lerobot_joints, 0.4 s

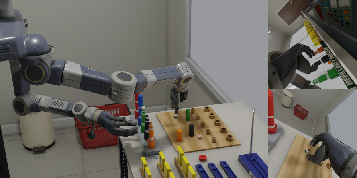R joints 25 76 -82 35 109 -65 -66, 659 -169 54, 0 1 -100, 40 92 1, 36, tips 15 21 124, 24 72 125, 7 73 126, -10 40 66, -21 39 60. L joints -83 15 30 78 47 -5 -142, 413 -269 72, 94 -35 -6, 35 94 0, 33, tips 15 -23 125, 24 -71 126, 7 -70 125, -10 -40 66, -21 -39 60. Torso joints 599. Base. Camera -190 -1640 905, 37 83 -41, 91 -42 -4
{"right_j1.pos": 24.8, "right_j2.pos": 75.7, "right_j3.pos": -81.8, "right_j4.pos": 34.9, "right_j5.pos": 109.2, "right_j6.pos": -64.6, "right_j7.pos": -66.4, "right_grip.pos": 38, "right_thumb_x.pos": 15.0, "right_thumb_y.pos": 21.2, "right_thumb_z.pos": 124.4, "right_index_x.pos": 24.1, "right_index_y.pos": 72.2, "right_index_z.pos": 125.1, "right_middle_x.pos": 6.9, "right_middle_y.pos": 72.6, "right_middle_z.pos": 125.7, "right_ring_x.pos": -10.1, "right_ring_y.pos": 39.9, "right_ring_z.pos": 65.9, "right_little_x.pos": -21.2, "right_little_y.pos": 38.8, "right_little_z.pos": 59.9, "left_j1.pos": -82.9, "left_j2.pos": 14.7, "left_j3.pos": 30.3, "left_j4.pos": 77.9, "left_j5.pos": 46.8, "left_j6.pos": -5.0, "left_j7.pos": -142.2, "left_grip.pos": 34, "left_thumb_x.pos": 14.8, "left_thumb_y.pos": -22.6, "left_thumb_z.pos": 124.5, "left_index_x.pos": 23.7, "left_index_y.pos": -70.7, "left_index_z.pos": 125.6, "left_middle_x.pos": 6.6, "left_middle_y.pos": -70.3, "left_middle_z.pos": 124.8, "left_ring_x.pos": -9.7, "left_ring_y.pos": -40.3, "left_ring_z.pos": 65.7, "left_little_x.pos": -21.0, "left_little_y.pos": -39.3, "left_little_z.pos": 59.5, "t1.pos": 598.7, "forward.pos": 0.0, "left.pos": 0.0, "turn_left.pos": 0.0}

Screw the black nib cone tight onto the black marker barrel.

{"right_j1.pos": 23.6, "right_j2.pos": 73.8, "right_j3.pos": -81.4, "right_j4.pos": 32.6, "right_j5.pos": 108.3, "right_j6.pos": -63.3, "right_j7.pos": -68.5, "right_grip.pos": 12, "right_thumb_x.pos": 15.0, "right_thumb_y.pos": 33.2, "right_thumb_z.pos": 124.4, "right_index_x.pos": 24.1, "right_index_y.pos": 61.2, "right_index_z.pos": 125.1, "right_middle_x.pos": 6.6, "right_middle_y.pos": 58.5, "right_middle_z.pos": 125.5, "right_ring_x.pos": -10.3, "right_ring_y.pos": 40.0, "right_ring_z.pos": 65.0, "right_little_x.pos": -21.2, "right_little_y.pos": 39.2, "right_little_z.pos": 59.6, "left_j1.pos": -69.0, "left_j2.pos": 17.6, "left_j3.pos": 16.5, "left_j4.pos": 73.1, "left_j5.pos": 55.2, "left_j6.pos": -4.8, "left_j7.pos": -148.1, "left_grip.pos": 34, "left_thumb_x.pos": 14.9, "left_thumb_y.pos": -22.5, "left_thumb_z.pos": 124.6, "left_index_x.pos": 23.6, "left_index_y.pos": -70.3, "left_index_z.pos": 125.5, "left_middle_x.pos": 6.6, "left_middle_y.pos": -70.3, "left_middle_z.pos": 124.8, "left_ring_x.pos": -9.7, "left_ring_y.pos": -40.3, "left_ring_z.pos": 65.7, "left_little_x.pos": -20.8, "left_little_y.pos": -39.3, "left_little_z.pos": 59.7, "t1.pos": 598.7, "forward.pos": 0.1, "left.pos": 0.0, "turn_left.pos": 0.0}
